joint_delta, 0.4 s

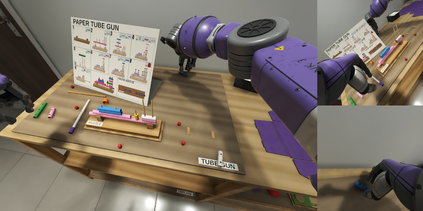R joints 122 21 -115 41 71 -74 94, 708 -311 48, 0 0 -100, 40 -91 0, 27, tips 15 26 125, 24 68 126, 6 68 126, -10 40 66. L joints 6 102 32 122 109 -54 -9, 440 256 192, 0 1 -100, -71 71 0, 11, tips 15 -28 125, 15 -66 126, 7 -43 74, -10 -40 66. Torso joints 373. Base. Head -15 49. Camera 179 -20 429, 63 -17 -75, -26 -97 0

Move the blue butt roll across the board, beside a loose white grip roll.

R487496502490495509502499t500499500i500500500m500499500r500500500 L500500500500500500500501t500501500i499500500m500500500r500500500 B500500500 E500500
